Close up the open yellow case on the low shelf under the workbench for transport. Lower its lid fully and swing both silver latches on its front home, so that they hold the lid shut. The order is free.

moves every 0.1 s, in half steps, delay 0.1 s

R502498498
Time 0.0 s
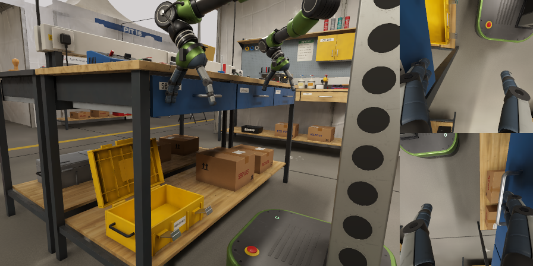C510 R600493557500600500418500558126t500425646i512574647m488574647e611416487 L492506418500600500582500442126t500575645i512426647m488426647e550416395

L502500498 E489498
E464494
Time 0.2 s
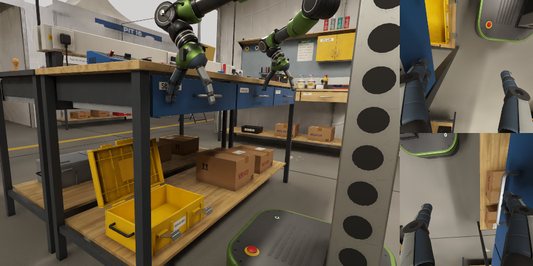C510 R600493557500600500418500558126t500425646i512574647m488574647e611416487 L492506418500600500582500442126t500575645i512426647m488426647e550416395

E433489
E409485
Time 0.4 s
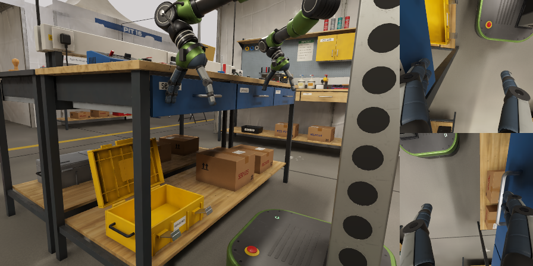C510 R600493557500600500418500558126t500425646i512574647m488574647e611416487 L492506418500600500582500442126t500575645i512426647m488426647e550416395

R502500499 E405484
L502498499 E425487
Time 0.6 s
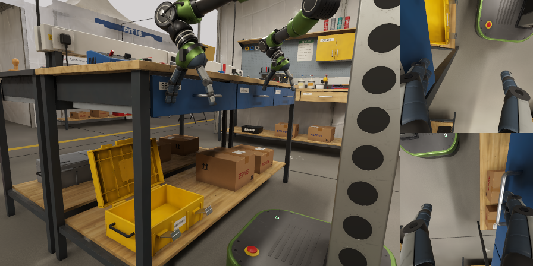C510 R600493557500600500418500558126t500425646i512574647m488574647e611416487 L492506418500600500582500442126t500575645i512426647m488426647e550416395

hold
hold
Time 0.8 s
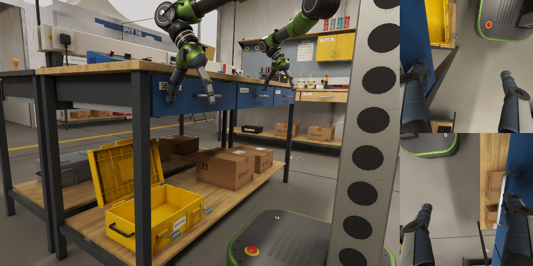C510 R600493557500600500418500558126t500425646i512574647m488574647e611416487 L492506418500600500582500442126t500575645i512426647m488426647e550416395

hold
hold
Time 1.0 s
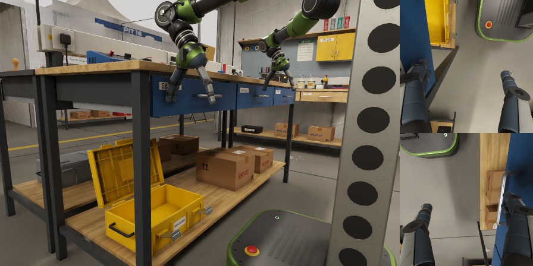C510 R600493557500600500418500558126t500425646i512574647m488574647e611416487 L492506418500600500582500442126t500575645i512426647m488426647e550416395

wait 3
R481524467507500510500t500508500i500492500m500492500 L511516509507500510500t500492500i500508500m500508500
R462548436513500518500t500512500i500488500m500488500 L522534521513500518500t500488500i500512500m500512500
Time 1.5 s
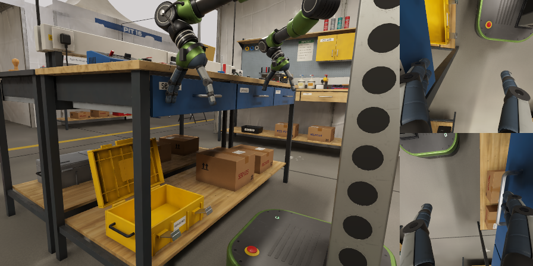C510 R600493557500600500418500558126t500425646i512574647m488574647e611416487 L492506418500600500582500442126t500575645i512426647m488426647e550416395

R447570408518500526500t500511500i500489500m500489500 L534550530518500526500t500489500i500511500m500511500
R441574400521500529500t500510499i500490499m500490499 L536554533521500529500t500489499i500510499m500510499
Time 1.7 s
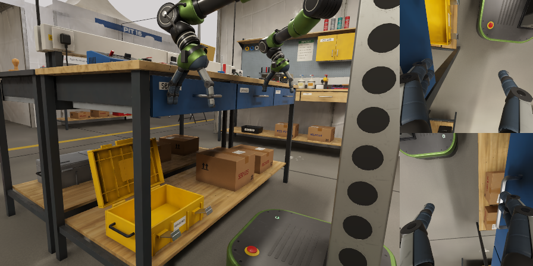C510 R598496553497600502418496558116t500432646i512566647m488566647e612416483 L493508420497600502582504442117t500568646i512434647m488434647e552416394

R438576399522500531500t500511500i500489500m500489500 L537554535522500531500t500489500i500511500m500511500
R435578401522500531500t500511500i500489500m500489500 L537556538522500531500t500489500i500511500m500511500
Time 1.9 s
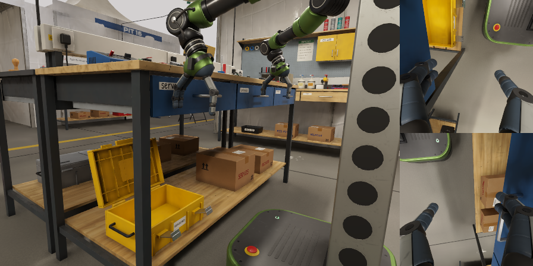C510 R593502546489599508419487557104t500439646i512560647m488560647e615415476 L496512422489599507581513443104t500561646i512440647m488440647e556416392

R430580405522500531500t500512500i500488500m500488500 L535556539522500528500t500488500i500512500m500512500
R427580407520500532500t500503500i500498500m500498500 L532554539522500528500t500496500i500503500m500503500
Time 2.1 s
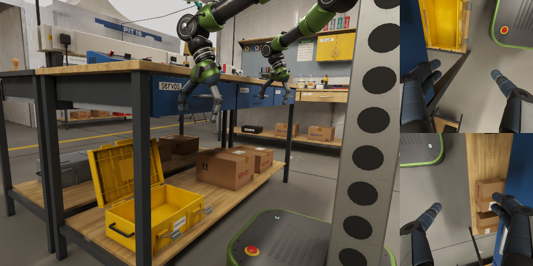C510 R587508538481597514420477556090t500446646i512553647m488553647e619414470 L498517425480597513579523444090t500554646i512447647m488447647e559415389

R422578413520500532500t500513500i500490500m500490500 L529554538522500528500t500486500i500510500m500510500
R418578416520500532500t500501500i500499500m500499500 L531554537522500531500t500498500i500502500m500502500
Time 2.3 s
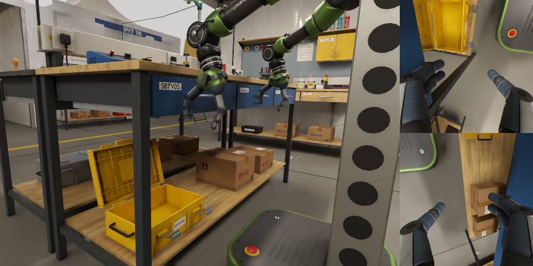C510 R581514531474594520423467554079t500451646i512548647m488548647e624413467 L501521429473594519577533445079t500549646i512452647m488452647e561415387

R415578418520500532500t500512499i500490499m500490499 L532554539522500531500t500487499i500511500m500511500
R415580418519500531500t500498500i500500499m500500499 L531554540522500531500t500503500i500499500m500499500
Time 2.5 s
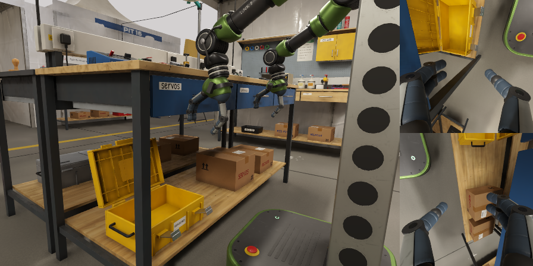C510 R575521524466591525426458552071t500456646i512544647m488544647e628413468 L503526432465591524574542448070t500543646i512456647m488456647e561414385

R413580419519500531500t500498500i500501500m500501500 L529554541522502528500
R417576424518498529500 L528552539521502527500t500506500i500496500m500496500
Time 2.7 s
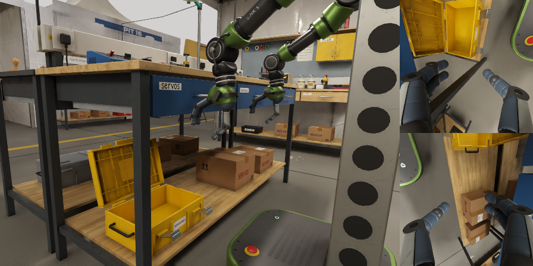C510 R568527518459586530430449550065t500459646i512541646m488541646e631413472 L505530435457586529570551450063t500540645i512459647m488459647e560414383

R438554443513498522500 L520538528517502520500
hold
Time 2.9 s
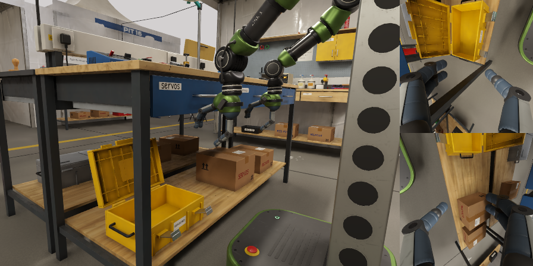C510 R561533512452581535434441546071t500455646i512544647m488544647e630414479 L507534439451580534565559453071t500545646i512456647m488456647e558415383

R485510486
hold
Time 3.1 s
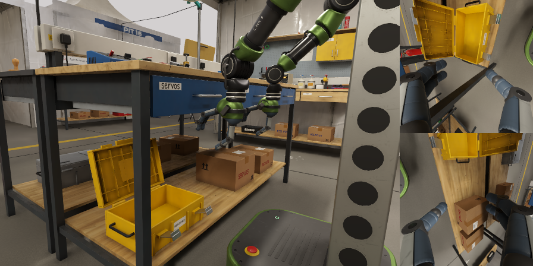C510 R557536509448577537437436544072t500455646i512544647m488544647e627415483 L508537440448577537562564455073t500545646i512456647m488456647e556415383

hold
hold
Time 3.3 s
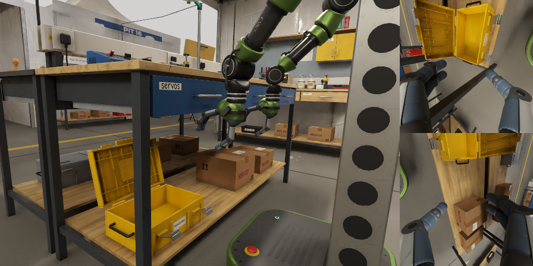C510 R557537508448577537437436544072t500455646i512544647m488544647e626415483 L508537441447576537562565456073t500546646i512456647m488456647e556415383

hold
hold
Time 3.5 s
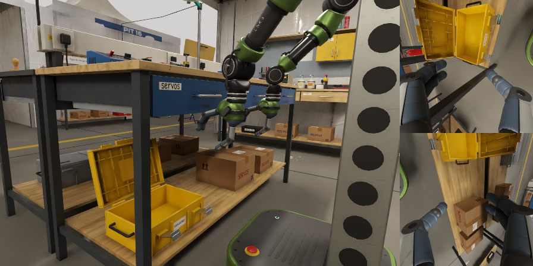C510 R557537508448577537437436544072t500455646i512544647m488544647e626415483 L509537441447576537562565456073t500546646i512456647m488456647e556415383

R500498500
Re510508497 Le504508492
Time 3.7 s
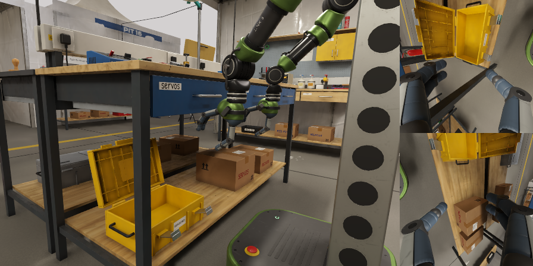C510 R556537508448577537437436544072t500455646i512544647m488544647e626415483 L508537441447576537562565456073t500546646i512456647m488456647e556415383

hold
Re519516496 Le510516483
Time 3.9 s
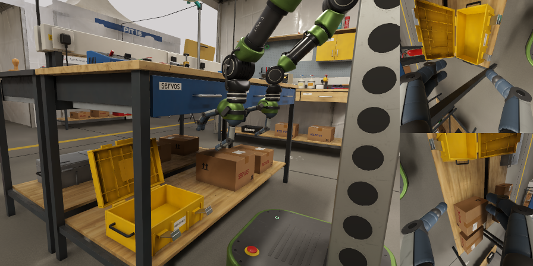C510 R556537508448577537437436544072t500455646i512544647m488544647e627415483 L508537441447576537562565456073t500546646i512456647m488456647e556415383

Re521516495 L502498499e512516482
Re524520495 Le512520479
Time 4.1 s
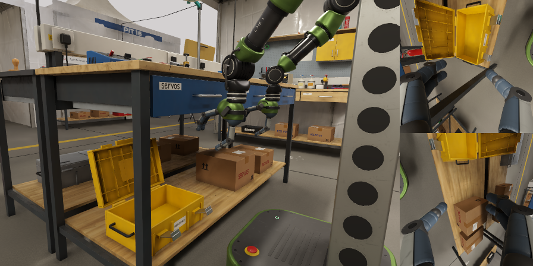C510 R556537508448577537437436544072t500455646i512544647m488544647e628416482 L508537441447576537562565456073t500546646i512456647m488456647e556416382

Re525520494 Le514520478
Re525522494 L501498502e514522478
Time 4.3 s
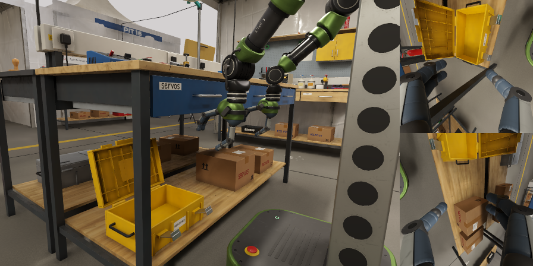C510 R557537508448577537437436544072t500455646i512544647m488544647e630417482 L509537441447576537562564456073t500546646i512456647m488456647e558417380

Re527524493 Le515526477
R500498500e530528494 Le515528477
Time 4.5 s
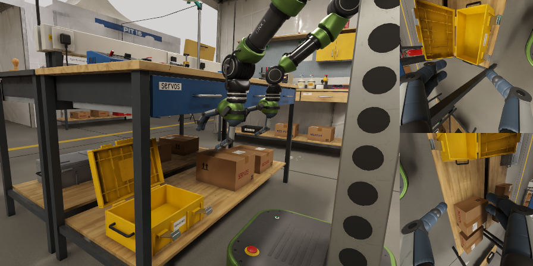C510 R557537508448577537437436544072t500455646i512544647m488544647e631419482 L509537441447577537562564455073t500546646i512456647m488456647e559419379

Re530530494 Le517530476
Re531532492 Le518532473
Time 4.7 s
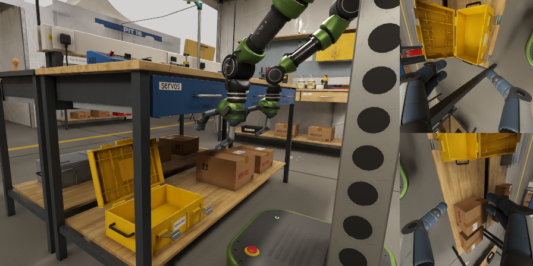C510 R556537508448577537437436544072t500455646i512544647m488544647e634421481 L509537441447576537562564456073t500546646i512456647m488456647e560421377

Re530534494 Le518534473
Re531536492 Le518536473
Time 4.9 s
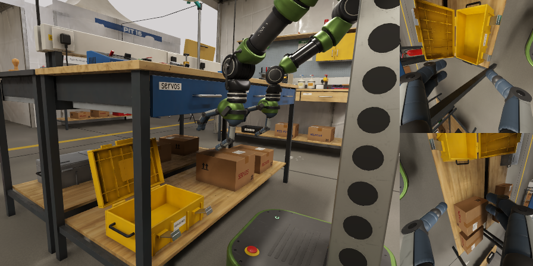C510 R556537508448577537437436544072t500455646i512544647m488544647e636424480 L509537441447576537562564456073t500546646i512456647m488456647e561424375

Re531538492 Le518538473
Re531540492 Le518540473
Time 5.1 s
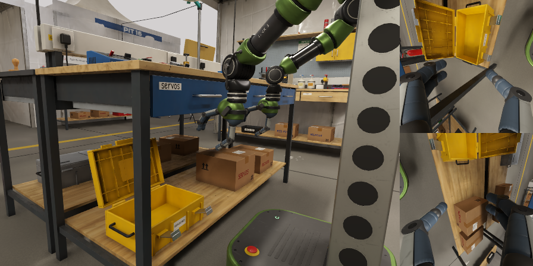C510 R557537508448577537437436544072t500455646i512544647m488544647e638427480 L509537441447576537562564456073t500546646i512456647m488456647e562427373

Re531540492 Le518542473
Re530542494 Le519542475
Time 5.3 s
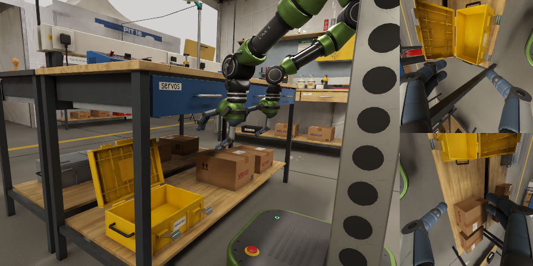C510 R557537508448577537437436544072t500455646i512544647m488544647e641430479 L509537441448576537562564456073t500546646i512456647m488456647e564430371

Re530544494 Le517544476
Re528544495 Le517544476
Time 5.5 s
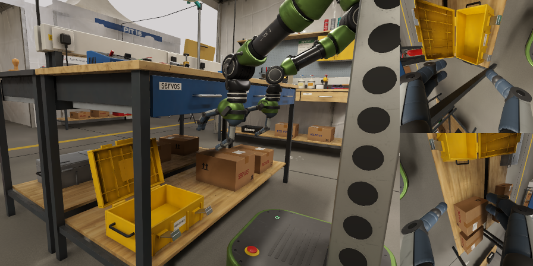C510 R557537508448577537437436544072t500455646i512544647m488544647e643433479 L509537441448577537562564455073t500546646i512456647m488456647e565433368

Re528544495 Le515544477
Re525544494 Le514544478
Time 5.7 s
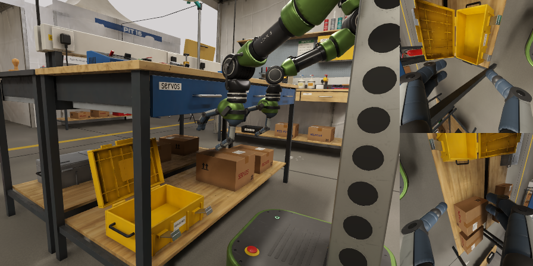C510 R557536508448577537437436544072t500455646i512544647m488544647e646436478 L509537441448576537562564456073t500546646i512456647m488456647e566436367

Re524544495 Le515544480
Re524544495 Le513544481
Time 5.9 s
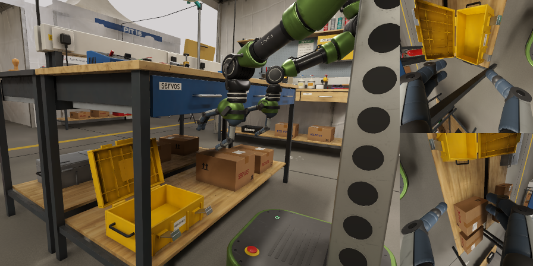C510 R557536508448577537437436544072t500455646i512544647m488544647e648440478 L509537441448576537562564456073t500546646i512456647m488456647e568440365

Re521544495 Le512546482
Re521546495 Le512546482
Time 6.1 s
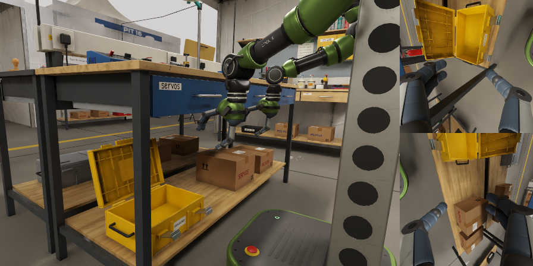C510 R557536508448577537437436544072t500455646i512544647m488544647e649443477 L509537441448576537562564456073t500546646i512456647m488456647e569443363

Re519546496 Le510548483
Re519548496 Le511548485
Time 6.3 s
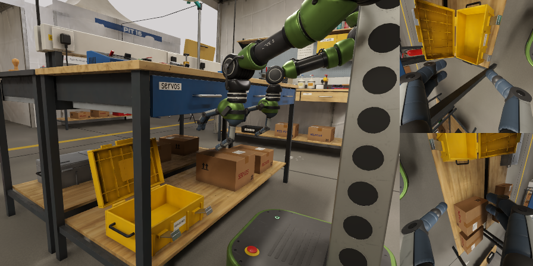C510 R557536508448577537437436544072t500455646i512544647m488544647e651447477 L509537441448576537562564456073t500546646i512456647m488456647e570447362

Re518548497 Le511548485
Re518548497 Le510548486
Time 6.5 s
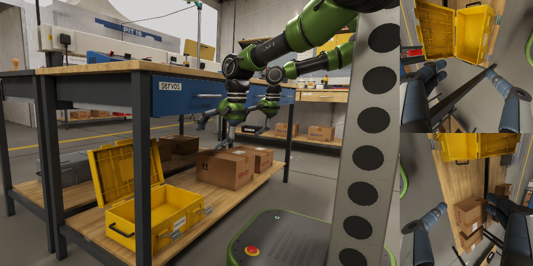C510 R557536508448577537437436544072t500455646i512544647m488544647e653451476 L509537441447576537562564456073t500546646i512456647m488456647e570451360

Re515548497 Le508548487
Re515548497 Le509548489
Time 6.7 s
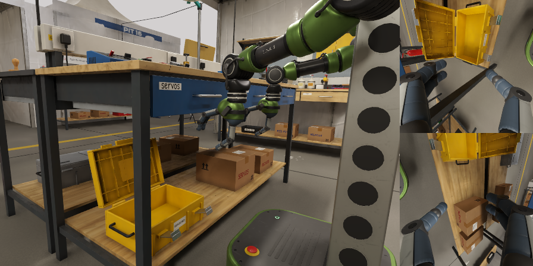C510 R557536508448577537437436544072t500455646i512544647m488544647e654455476 L509537441448576537562564456073t500546646i512456647m488456647e571455359

Re513548498 Le507548490
Re513548498 Le507550490
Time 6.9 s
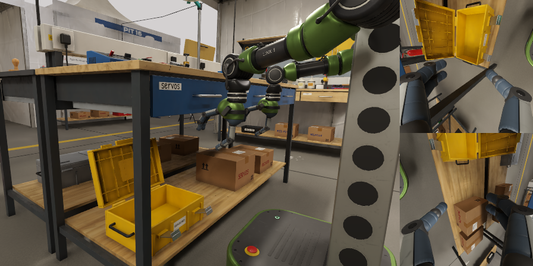C510 R557536508448577537437436544072t500455646i512544647m488544647e655458476 L509537441447576537562564456073t500546646i512456647m488456647e572458358

Re510550497 Le506550491
Re509552499 Le506552491
